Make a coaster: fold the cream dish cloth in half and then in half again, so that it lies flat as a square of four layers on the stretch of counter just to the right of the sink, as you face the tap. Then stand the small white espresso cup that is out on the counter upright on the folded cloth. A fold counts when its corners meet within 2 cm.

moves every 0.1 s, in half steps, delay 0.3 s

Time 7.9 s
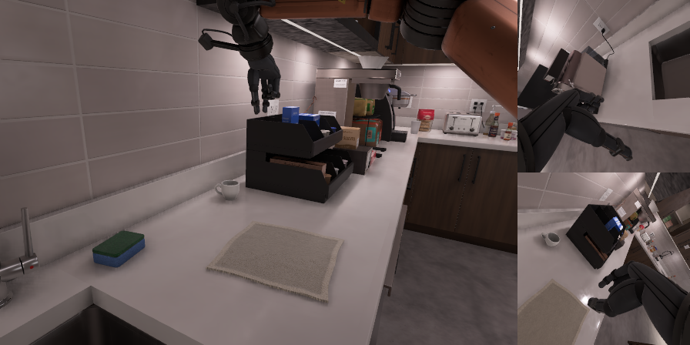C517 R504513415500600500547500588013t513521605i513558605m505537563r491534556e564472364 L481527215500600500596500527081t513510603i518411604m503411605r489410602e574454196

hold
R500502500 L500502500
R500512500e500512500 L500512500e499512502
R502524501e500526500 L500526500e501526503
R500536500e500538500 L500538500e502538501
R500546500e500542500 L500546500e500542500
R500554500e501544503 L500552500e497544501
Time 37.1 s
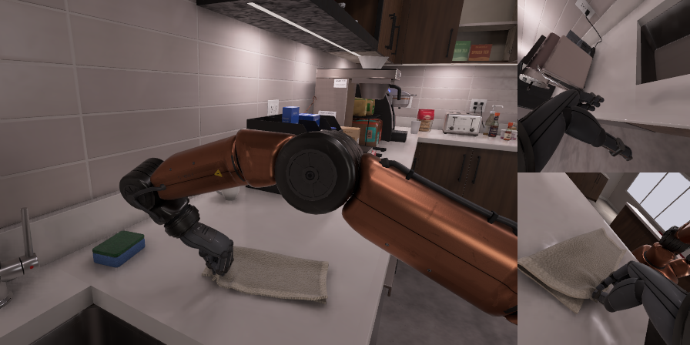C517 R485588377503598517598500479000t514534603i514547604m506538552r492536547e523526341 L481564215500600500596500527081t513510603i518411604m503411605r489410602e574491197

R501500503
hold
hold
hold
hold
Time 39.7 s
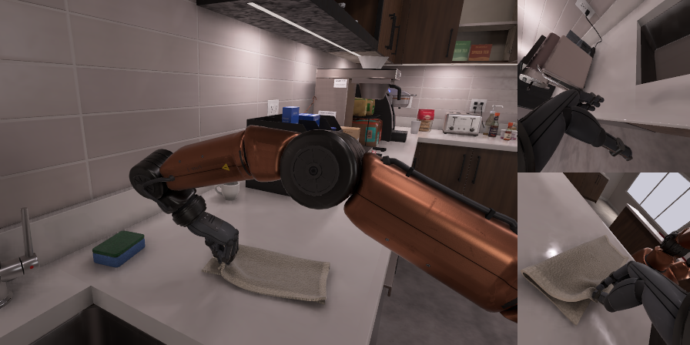C517 R487585383504598517598500479000t514534603i514547604m506538552r492536547e525526344 L481564215500600500596500527081t513510603i518411604m503411605r489410602e574491197

R507484504
R502496501501500498500
R500500500
hold
hold
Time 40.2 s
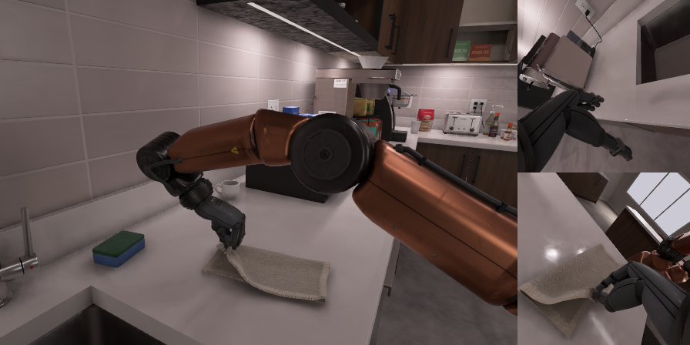C517 R490577384503598517598500479000t514534603i514547604m506538552r492536547e527521344 L481564215500600500596500527081t513510603i518411604m503411605r489410602e574491197

R510490515
R521478528
R527474537
R530476540
R534482541
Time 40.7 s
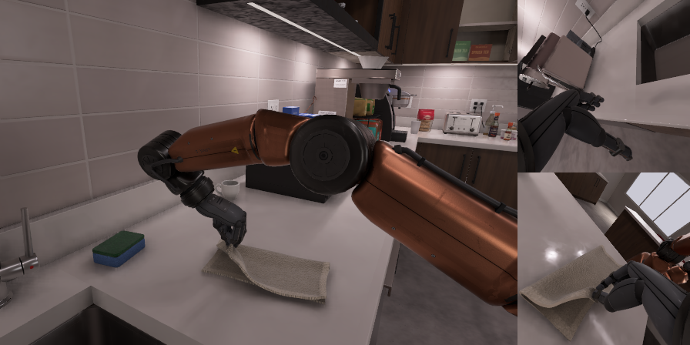C517 R491576387504598517598499479000t514534603i514547604m506538552r492536547e528521344 L481564215500600500596500527081t513510603i518411604m503411605r489410602e574491197

R537488540
R533492535
R524494526
R514496512
R504498505
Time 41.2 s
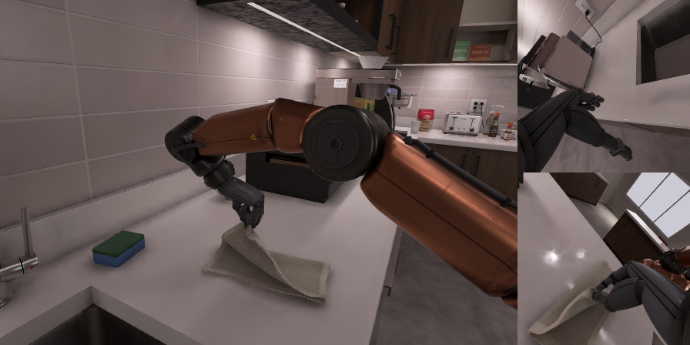C517 R500571397504598518598500479000t514534603i514547604m506538552r492536547e532518348 L481564215500600500596500527081t513510603i518411604m503411605r489410602e574491197

hold
hold
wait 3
R484496495
R466494492504500500500
R459498488505500499500
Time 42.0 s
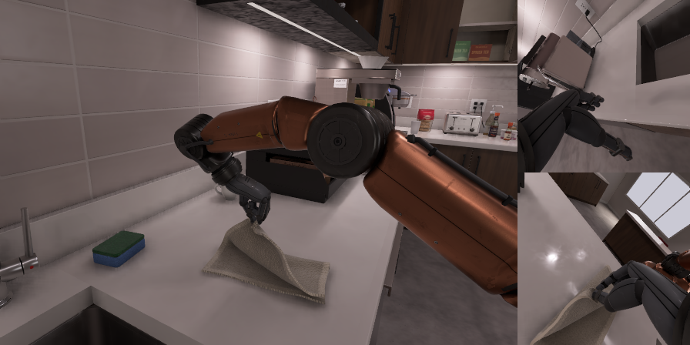C517 R503571400504598518598500479000t514534603i514547604m506538552r492536547e534518350 L481564215500600500596500527081t513510603i518411604m503411605r489410602e574491197

R460500486505500499500e460546486
R462504482505500499500e456544472
R461508475507500500500e459536467
R467512474507500500500e471524474
R473516475507500500500
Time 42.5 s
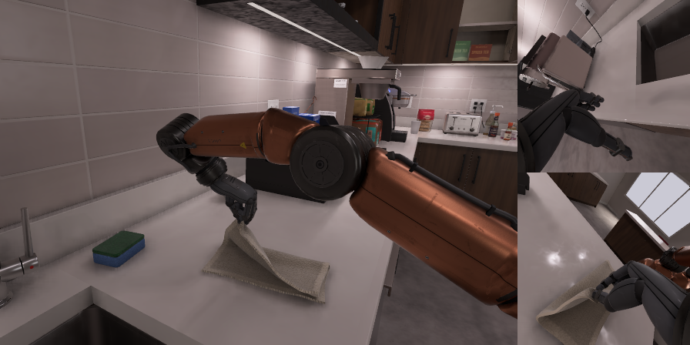C517 R496570398505598520598500479000t514534603i514547604m506538552r492536547e527526348 L481564215500600500596500527081t513510603i518411604m503411605r489410602e574491197

R479516481
R483514486503500499500
R491508492503500499500
R498502496
hold
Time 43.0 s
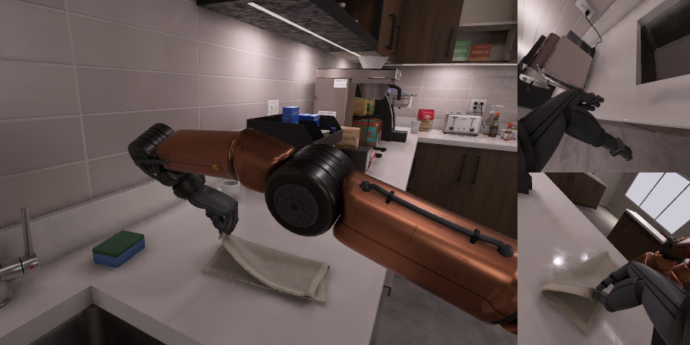C517 R486574391506596526598500479000t514534603i514547604m506538552r492536547e520533342 L481564215500600500596500527081t513510603i518411604m503411605r489410602e574490197

hold
R500500500
hold
R500506496497500501500
R497518489495500501500
R495526481493500500500
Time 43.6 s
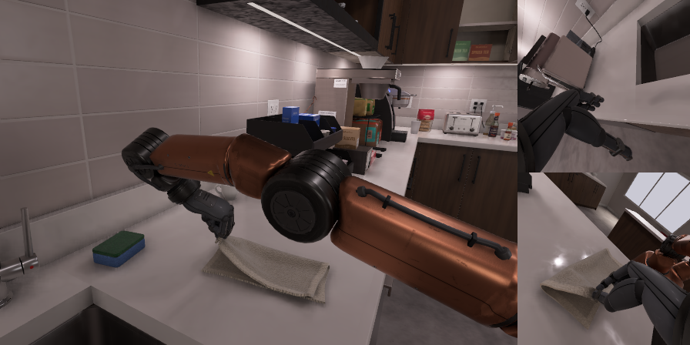C517 R485575390506596527598500479000t514534603i514547604m506538552r492536547e519534341 L481564215500600500596500527081t513510603i518411604m503411605r489410602e574490197

R496528479493500500500e503494502
R499530481492500502500e507490508
R499530486494500503500e505494507
R498528487495500501500e503500506
R500524488495500501500e502500508
